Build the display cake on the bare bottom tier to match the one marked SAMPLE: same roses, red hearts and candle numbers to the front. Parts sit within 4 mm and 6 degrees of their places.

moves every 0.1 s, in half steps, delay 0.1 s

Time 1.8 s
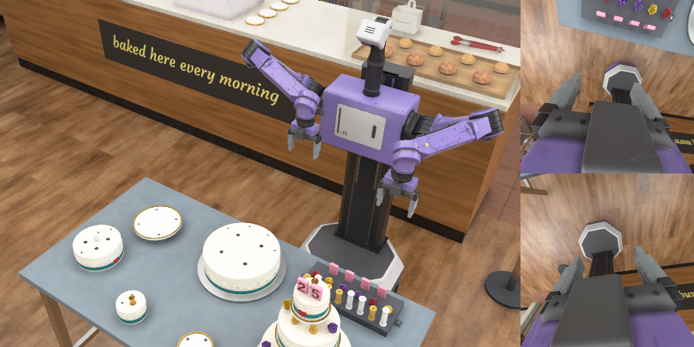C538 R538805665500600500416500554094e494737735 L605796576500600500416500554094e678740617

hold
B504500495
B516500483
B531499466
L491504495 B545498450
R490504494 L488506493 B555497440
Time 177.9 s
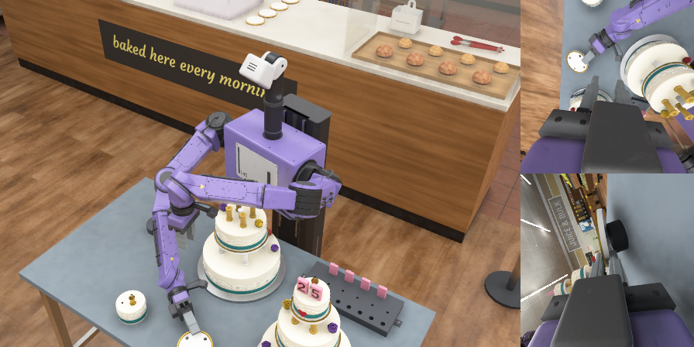C538 R447862506545518413502598521012e416807624 L442793536500600500543500590031e526746531

hold
hold
R500500500499500502488
hold
hold
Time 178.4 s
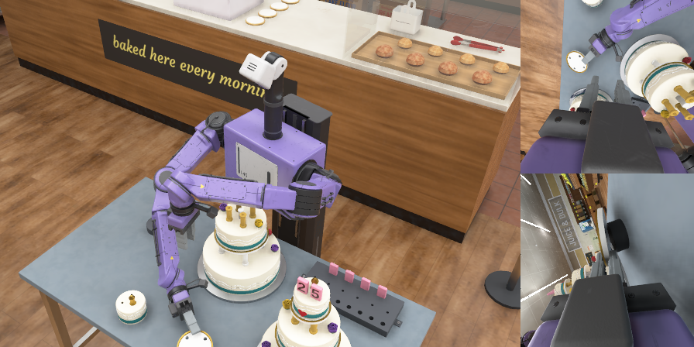C538 R447862506545518413501598521011e415807625 L442793536500600500543500590031e526746531

hold
R500498500
R500486500498500499500
R500474500496500499500
R499462502487500499500e486492508
R499458504480500501500e487502510
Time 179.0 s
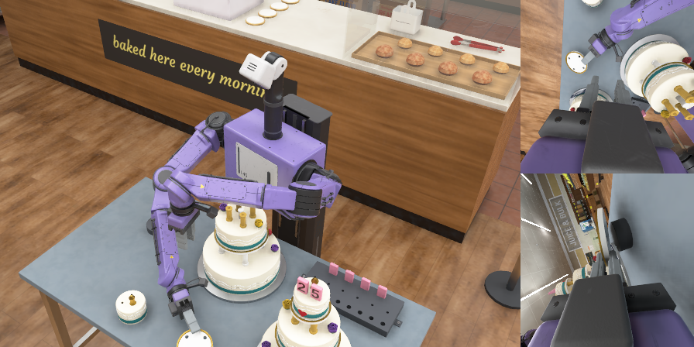C538 R447859506545516412501598519010e414806625 L442793536500600500543500590031e526746531

R498456506473498503500
R496452509471498502500
R484446524477494500500
R470438540485488501500
R450426558491482501500
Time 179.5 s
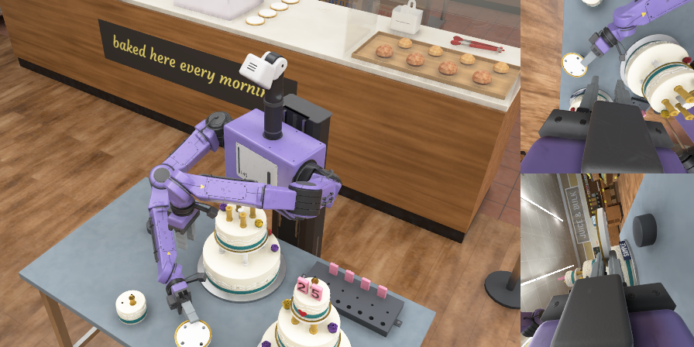C538 R445848509547502412500600502010e409806630 L442793536500600500543500590031e526746531

R438420571496478500500
R432416577498476499500
R430416580501476498500
R432416581500474500500
R432416581500474500500
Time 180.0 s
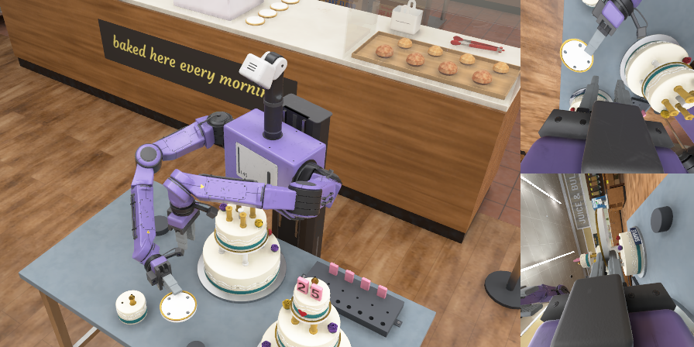C538 R431831525561500420500600500010e397789642 L442793536500600500543500590031e526746531

R430416580500474500500
R430416580500474500500
R430416580500474500500
R430414580500474500500
R436416587500474500500
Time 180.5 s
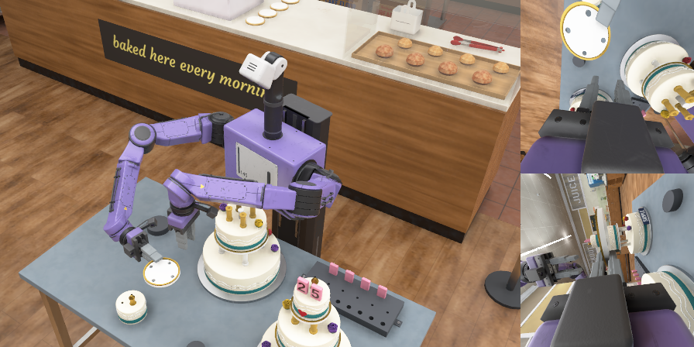C538 R418814541573500432500600500010e392779651 L442793536500600500543500590031e526746531

R445416592501474498500
R464420604501474498500
R485424612500474500500
R510432619500474500500
R530440621500472500500
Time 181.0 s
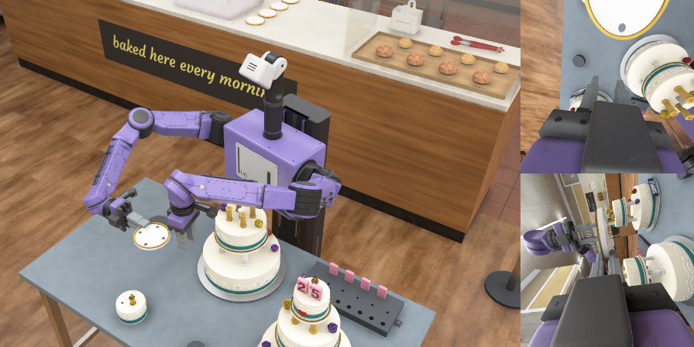C538 R409796564585500447500600500010e390769668 L442793536500600500543500590031e526746531

R557450612501472498500
R583460596500470500500e507472565
R607472572500470500500
R625484548500472500500
R634494530500472500500
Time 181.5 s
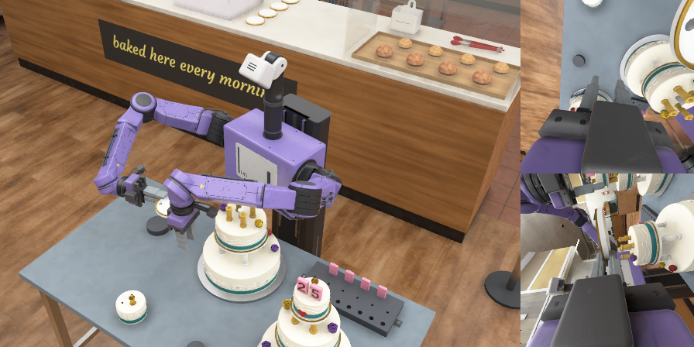C538 R427788583594500466500600500010e391764681 L442792536500600500543500590031e526746531

R638498521502474501500
R637500518502474501500
R637500517502476501500
R634500515501478498500
R629502516501478498500
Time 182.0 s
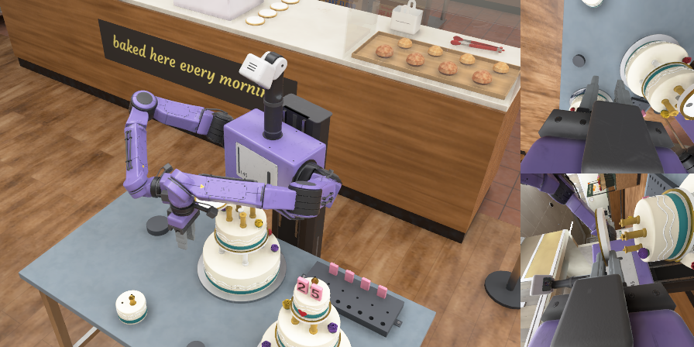C538 R453788587598500482500600500010e391761677 L442793536500600500543500590031e526746531

R608510514500482500500
R581520512500486500500
R549530506500492500500
R525534503
R508526501
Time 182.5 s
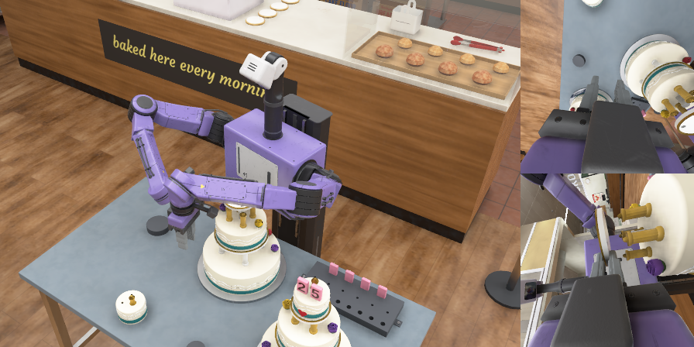C538 R473792590600500493500600500010e392760667 L442793536500600500543500590031e526746531

hold
R500504500
hold
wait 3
R499508502
R499516504
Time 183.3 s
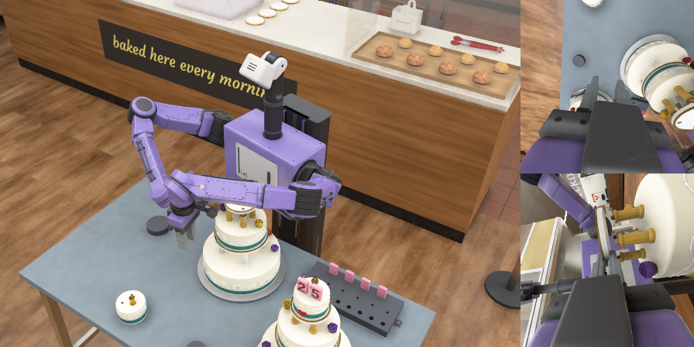C538 R473793590600500493500600500010e392761666 L442793536500600500543500590031e526746531

R499520504
R499520502
R499518502
R500514500
R500508500
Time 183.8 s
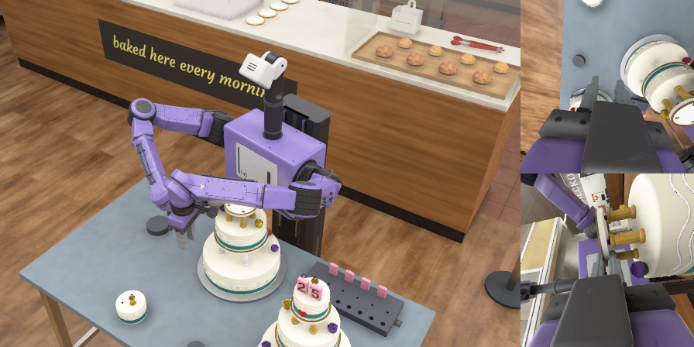C538 R472798590600500493500600500010e392763665 L442793536500600500543500590031e526746531

hold
hold
R500502500500500500512
hold
hold
